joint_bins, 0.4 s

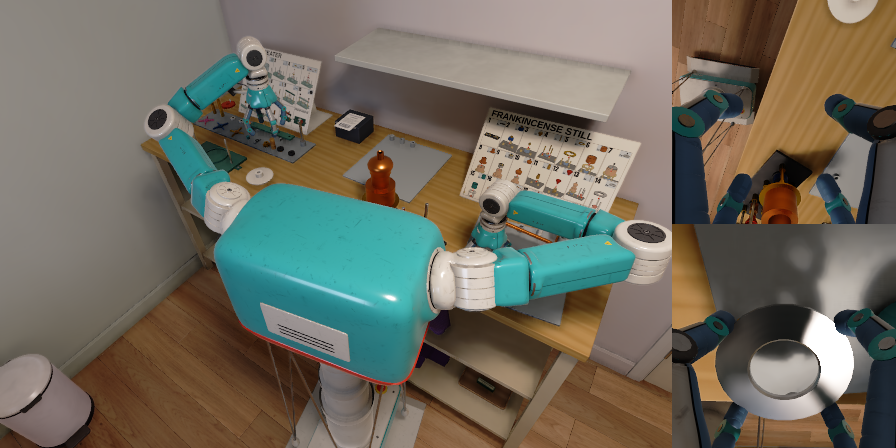R joints 64 77 -67 134 -95 82 36, 330 -286 930, 1 0 -100, -81 -58 0, 92, tips 0 -53 124, 54 0 123, 0 52 124, -51 0 124. L joints 81 83 -44 103 -70 115 100, 393 382 1177, 0 0 -100, 57 82 0, 80, tips 0 47 123, 47 0 123, 0 -46 123, -47 0 123. Torso joints 450. Base. Camera -469 -287 1798, 63 35 -70, 41 -91 -8

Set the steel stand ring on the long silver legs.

165 92 141 114 158 156 118 156 128 128 128 128 128 128 128 128 128 128 128 128 128 128 128 128 128 128 128 162 128 128 128 128 128 128 128 128 128 128 128 128 128 128 128 128
